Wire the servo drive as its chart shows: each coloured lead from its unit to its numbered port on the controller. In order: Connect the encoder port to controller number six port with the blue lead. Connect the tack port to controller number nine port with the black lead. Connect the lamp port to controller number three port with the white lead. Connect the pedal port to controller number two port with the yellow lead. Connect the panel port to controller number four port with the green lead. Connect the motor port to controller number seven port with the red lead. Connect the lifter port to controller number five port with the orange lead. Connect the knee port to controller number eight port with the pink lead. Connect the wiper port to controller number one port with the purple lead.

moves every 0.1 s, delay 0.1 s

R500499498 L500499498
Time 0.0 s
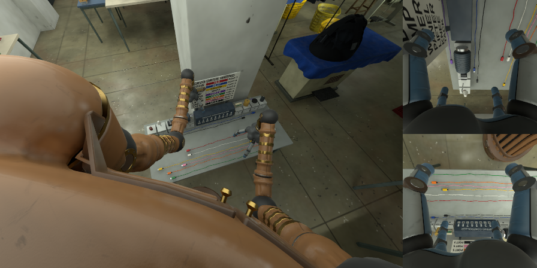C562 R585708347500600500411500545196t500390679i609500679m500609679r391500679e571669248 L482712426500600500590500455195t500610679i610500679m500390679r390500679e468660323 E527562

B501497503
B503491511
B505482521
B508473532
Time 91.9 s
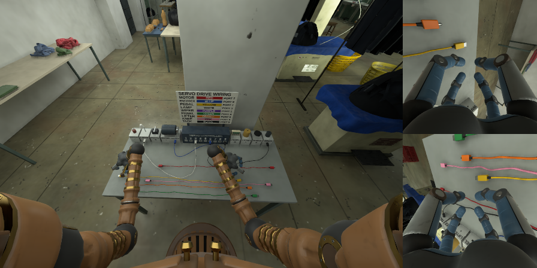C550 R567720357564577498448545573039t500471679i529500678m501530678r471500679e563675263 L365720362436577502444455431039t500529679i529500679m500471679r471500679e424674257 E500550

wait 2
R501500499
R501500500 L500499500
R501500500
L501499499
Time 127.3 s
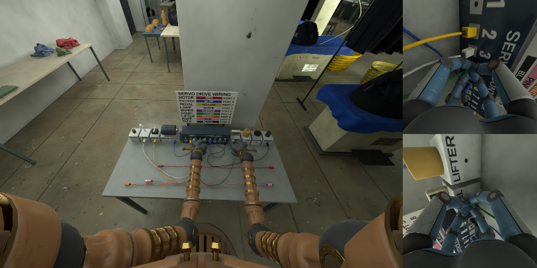C550 R573729419498556583424553463007t500488673i516493674m496515675r492500671e564676257 L500729421507555583426447542005t500510673i515507675m495485676r491499673e486667261 E500550

Lr515501490
Li480493488m505522486
hold
Lm505521487r514501491
Lt500492496
Lt500493496i481493489
hold
Li482493489m505520488r513501492
Lt500494496i483493490m505519489r512501493
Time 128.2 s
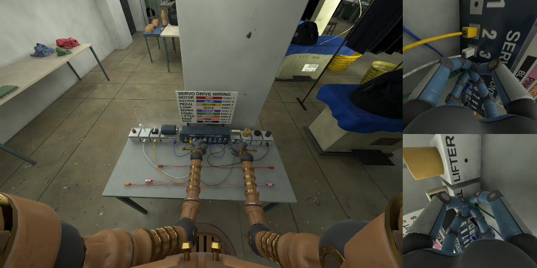C550 R572729419498555583424553463007t500488673i516493675m495515675r492500671e564676257 L500729421507556583426447542006t500511674i515507676m495485677r491499674e486667261 E500550

Lm505518489
Lt500494497i484493491r511501494
Lt500495497m505517490
Li485493491r510501494
Lt500495497i485493492m505516491
Lt500496498i486493493m505515492r508501495
hold
Li487493493m505514492r507501496
Lt500497499i488493494m505513493
Li489493495m505512494r506502497
Lt500498499i490493495m505511494r505502498
Li491493496m505510495r504502499
Lt500499500i493493497m505508496r502502499
Lt500500501i494493498m505507497r501502500
Lt500501501i495493498m505506497r500502500
Lt500501501i496493499m505505498r499501501
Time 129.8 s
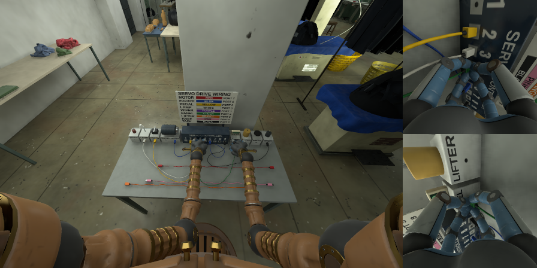C550 R572729419498555583424553463007t500488673i516493675m495515675r492500671e564676257 L500729421507556583426447542008t500512676i516507677m495485678r490499675e486667261 E500550

Lt500502501i497493499m505504499r498501501
Li498493500m505503499r497501502
Lt500504502i501496501m504499501r494501503
Li501495501m505499500
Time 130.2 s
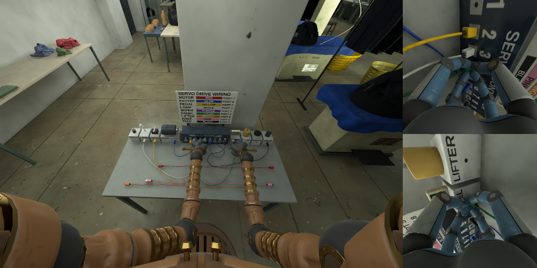C550 R573729419498555583424553463007t500488673i516493675m495515675r492500671e564676257 L500729421507556583426447542010t500514677i517507678m495484679r488500677e486667261 E500550

Li501494501m506499500
Li501493501m507499500
Lt500501500i501493501m507500500
Li500492501m507501500
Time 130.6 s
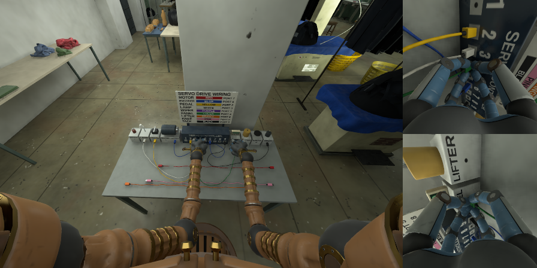C550 R573729419498555583424553463007t500488673i516493675m495515675r492500671e564676257 L500729421507556583426447542015t500516679i517506679m497481679r483500679e486667261 E500550

Li500491501
Li500490501m507502499
Lt500501501i499489500
L500501499i499488500m507503498
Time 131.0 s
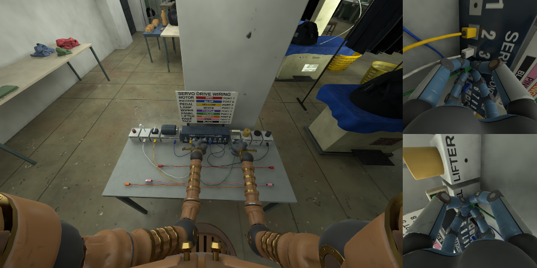C550 R573729419498555583424553463007t500488673i516493675m495515675r492500671e564676257 L500728421507555583426447542017t500517678i518504680m498480680r483500679e486667261 E500550

Li499488499m507504498
Lt500502501i498488499m508505498
Li498487498m508506497
Lm508507497
Lt500503501i498487498m508507496
Li497486498m508508496
Lm509508496
Li497485498m509509496
Li496485498
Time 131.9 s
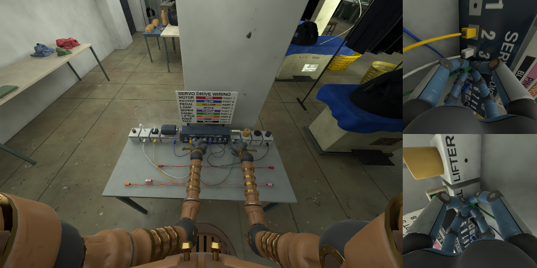C550 R573729419498555583424553463007t500488673i516493675m495515675r492500671e565676257 L500728421507555583426447542017t500516678i519503679m499480680r483500679e486667261 E500550

Lt500503502i496484498m509510495
Lt500504502
Li495484497m510511494
Lm510512494
Li495483496
Li494483496m510513493
Lm510514493
Li494482496m510514492
Lt500505502m511515492
Li493482496
Li493481495m511516491
hold
Li492480495m511517491
Ri483504489 Lt500506503i493480495m511516491r499500500
R498499499t500503498i485504491m504485491r507500496 L500501500t500512503i499480495m512510491r493500500
R498499501t500497502i495504498m504495498r498500502 L500501502i498480495m512511491r495500500
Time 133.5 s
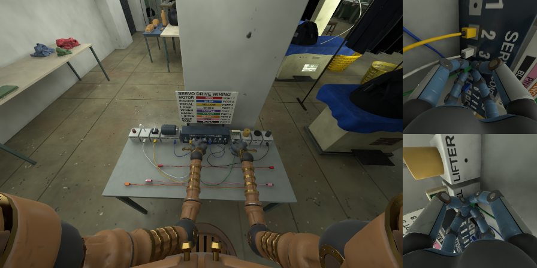C550 R572729419498555583424553463007t500488673i516493675m495515675r492500671e564676257 L500728421507555583426447541017t500517678i519502679m499480680r483500679e486667261 E500550

R499498500t500487505i508507503m504509503r485500507 L500501501t500514503i500479495m512509491r494500500
R499498497t500486505i511507504m504512504r481500507 L500500498t500519504i505480496m512505492r490500501
R499499493t500489504i512505504m505513504 L500500493t500521505i505480497m511504493r488500502
R499498488i508506503m502507502r493500503 L499499487m511505494
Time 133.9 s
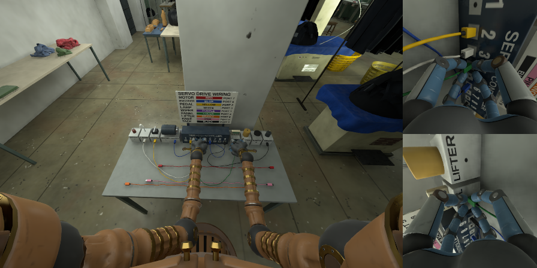C550 R572728419498555583424553463027t500477677i524497678m499523678r478500677e565676257 L500729421507555583426447541026t500523676i525497677m501477677r477500677e486666261 E500550

R499493482t500494502i506503501m501505501r495500501 L499494481t500517504i502485497m509502496r494500501
R498486477t500497501i502501500m500502500 L498487477t500504501i503509503m499495502r499500500e478510479
R499483474t500499500i500499499r498500500 L497483474t500493499i503516504m497493504r501500500e471512478
R505484475498508501500 L490482475498492499500t500489498i501518503m492492506e498502479
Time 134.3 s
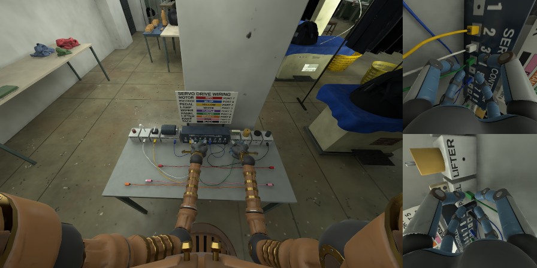C550 R572725410498555583424553463040t500470679i530501679m500529679r471500679e564677249 L499725412507555583426447542042t500540681i530486677m509478673r469500679e480670253 E500550

R512487476496517502500 L482485476496482498500t500491498i499513501m492494504e530490480
R520489480496522502500 L474489479496477498500i499506500e548481485
R528491483496525502500 L467491482495475498500i499501500m497498501e556475493
R532491486496526502500 L463492485495474498500
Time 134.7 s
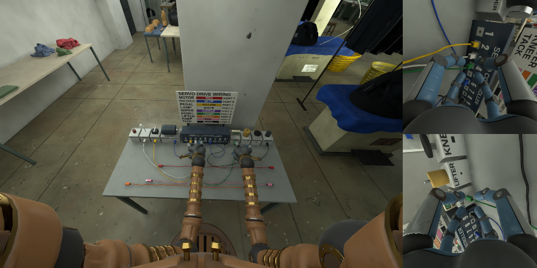C550 R580720401517560578415549481039t500471679i530500679m500530679r471500679e563677242 L490719403488559580416451524039t500530679i530502679m501471678r470500679e487668244 E500550

R532492487495525502500 L461493487495473499500
R533493488495525502500 L460494488495473499500i500499500
R534494489495526502500 L461494489495474498500
R534496489495526502500 L473496493496482499500
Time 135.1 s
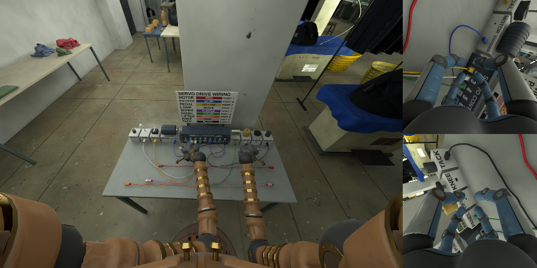C550 R595717394541566563411545511039t500471679i530500679m500530679r471500679e562677245 L472717397462566565411455493039t500530679i529500679m500471679r470500679e508656247 E500550

R534497490495526502500 L489498497
R535497490495526502500
R535498490495525502500
R535500490495525502500
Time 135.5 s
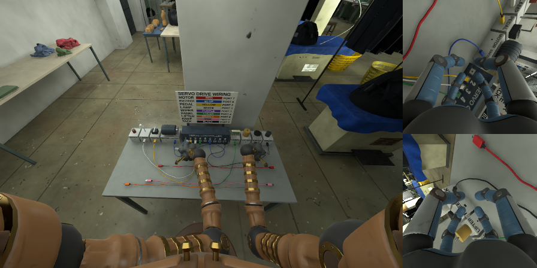C550 R611716389558571539420543541039t500471679i530500679m500530679r471500679e564676256 L467717395456568559412455485039t500530679i529500679m500471679r470500679e513651252 E500550

R535502490494526503500
R533504491495524503500
R530505491495522502500
R522504492496517501500 L498499499
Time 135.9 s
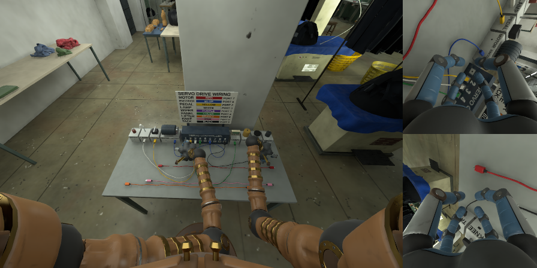C550 R627718384564576511437544564039t500471679i530500679m500530679r471500679e567673271 L467717395455568559412455485039t500530679i529500679m500471679r470500679e513651252 E500550

R514501494498511501500e510493520
R506500496499506501500
R502499498
hold
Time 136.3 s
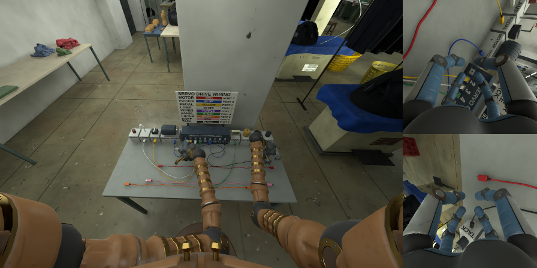C550 R632720381564577499447545572039t500471679i530500679m500530679r471500679e571671279 L467717395455567559412455485039t500530679i529500679m500471679r470500679e513651252 E500550

hold
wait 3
L500500498
L500501497501501501500
L500502496
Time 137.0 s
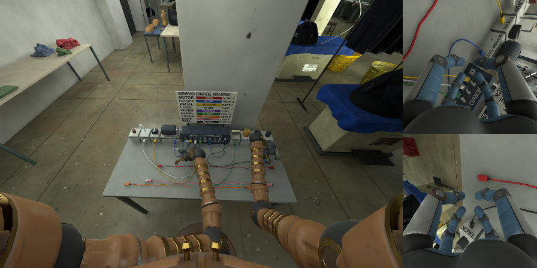C550 R632720382564577499447545571039t500471679i530500679m500530679r471500679e571671279 L467717395455567559412455485039t500530679i529500679m500471679r470500679e513651252 E500550

L500503496501502501500
L500503496501502502500
L500503495501502502500
L501504494501503502500
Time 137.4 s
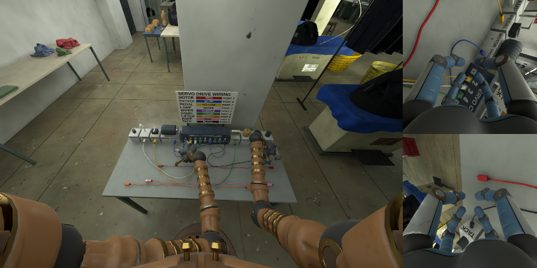C550 R632720382564577499447545571039t500471679i530500679m500530679r471500679e571671279 L468718394455565561413453487039t500530679i529500679m500471679r470500679e511653249 E500550

L500504494501503503500e489509492
L500504495501504503500e487510492
L500504495501504503500e488509492
L500504495502504503500e487509491
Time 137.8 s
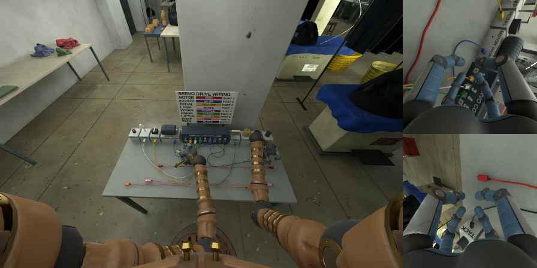C550 R632720382564577499447545571039t500471679i530500679m500530679r471500679e571671279 L468720392456563564414450490039t500530679i529500679m500471679r470500679e507656244 E500550

L501504495502505503500e485509491
L499503496502505504500e484510491
L499503497503505504500e482510491
L500502497503506504500
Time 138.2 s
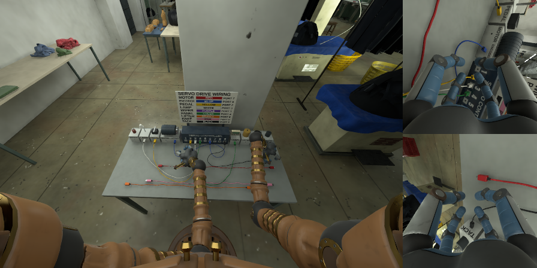C550 R632720382564577499447545571039t500471679i530500679m500530679r471500679e571671279 L469722391457557570417444495039t500530679i529500679m500471679r470500679e501660239 E500550

L501501498503506504500e480510492
L500500500504506504500
L500499501504507504500e476511494
L500499501504507503500e473512495
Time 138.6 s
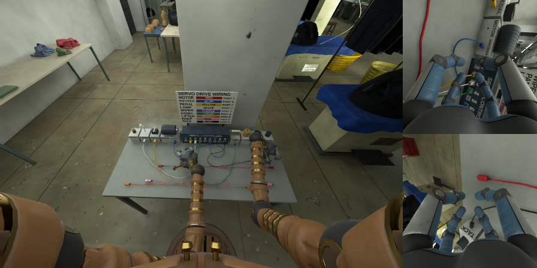C550 R632720382564577499447545571039t500471679i530500679m500530679r471500679e571671279 L469722391460552576420440499039t500530679i529500679m500471679r470500679e492665235 E500550

L499498502504506503500e474511497
L498498502503506504500e474510499
L496499503503505503500e473509501
L492500502502504502500e473509502
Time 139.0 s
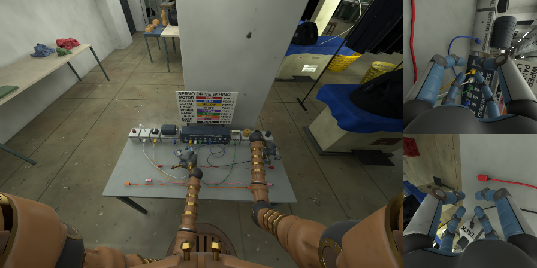C550 R632720382564577499447545571039t500471679i530500679m500530679r471500679e571671279 L470721392466544583424435504039t500530679i529500679m500471679r470500679e481670233 E500550

L488502501501502502500e474509504
L483504501501500502500e474508506
L477506500500498502500e474507507
L472508498498495501500e475506509
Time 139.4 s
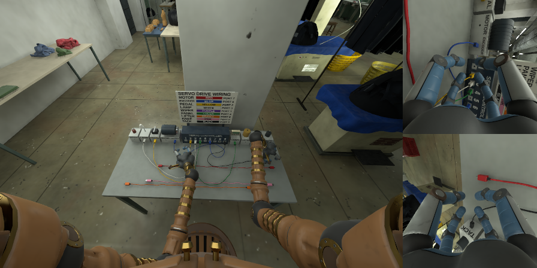C550 R632720382564577499447545571039t500471679i530500679m500530679r471500679e571671279 L464723393466542584427432504039t500530679i529500679m500471679r470500679e470673233 E500550

L467508497498493500500e476505510
L463508497498491499500e477505511
L461508497497490499500e478504514
L461507497497489499500e479503515
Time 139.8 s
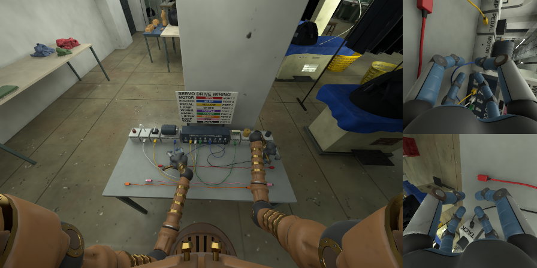C550 R633720382564577499447545571039t500471679i530500679m500530679r471500679e571671279 L449727392457544578427432497039t500530679i529500679m500471679r470500679e460675236 E500550

L461504497497488499500e480503517
L463503497497487499500e481503518
L465500498498487498500e483502519
L468498499499487498500e485501520
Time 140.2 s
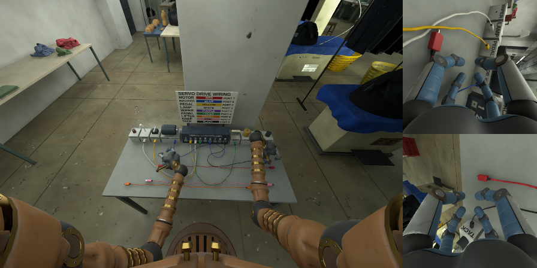C550 R633720382564577499447545571039t500471679i530500679m500530679r471500679e571671279 L432729391444548568427433486039t500530679i529500679m500471679r470500679e452676241 E500550

L471496499499487498500e486500521
L475495499499487497500
L479493501499488497500
L481493501499488497500
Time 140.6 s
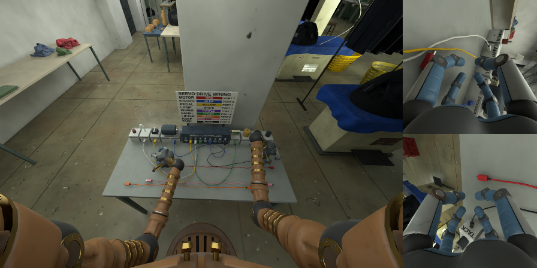C550 R633720382564577499447545571039t500471679i530500679m500530679r471500679e571671279 L419728390434551555428436473039t500530679i529500679m500471679r470500679e447677249 E500550

L485493501500488496500
L488492501500488496500e496497522
L491492500500489496500
L494491500500487495500
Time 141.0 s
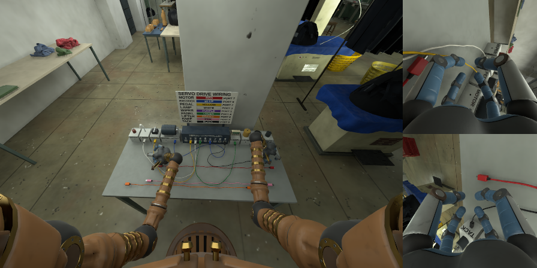C550 R633720382564577499447545571039t500471679i530500679m500530679r471500679e571671279 L413725390429554544430440461039t500530679i529500679m500471679r470500679e444676256 E500550

L498491500499488495500
L500492500499489496500e503496522
L502493500500490495500e506496520
L505493499500491495500e506496519
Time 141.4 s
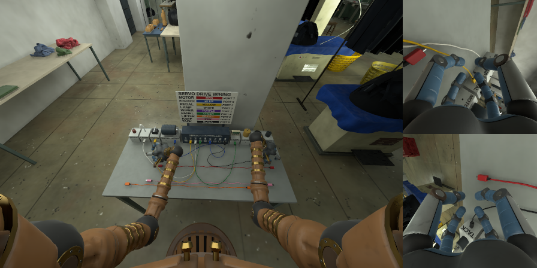C550 R633720382564577499447545571039t500471679i530500679m500530679r471500679e571671279 L413722390426560531434445449039t500530679i529500679m500471679r470500679e444675265 E500550

L506493498499491495500e505496519
L508494497499491495500e506496518
L509494498499492496500e507495517
L510496497499493496500e507495516
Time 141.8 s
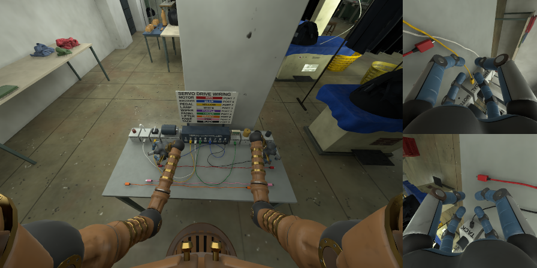C550 R633720381564577499447545571039t500471679i530500679m500530679r471500679e571671279 L416719389427565521437449441039t500530679i529500679m500471679r470500679e447673271 E500550

L511495497499493495500e507495515
L511495496498493495500e508495514
L511496496498494496500e508496513
L511497497499494497500e507496512
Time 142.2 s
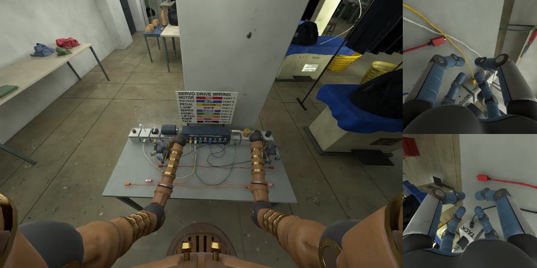C550 R633720381564577499447545571039t500471679i530500679m500530679r471500679e571671279 L421718388430570512440452436039t500530679i529500679m500471679r470500679e450671276 E500550

L510497496499495497500e507496511
L510497496498496496500e507496509
L509497496498496496500e506496509
L508497496499496497500e506496508
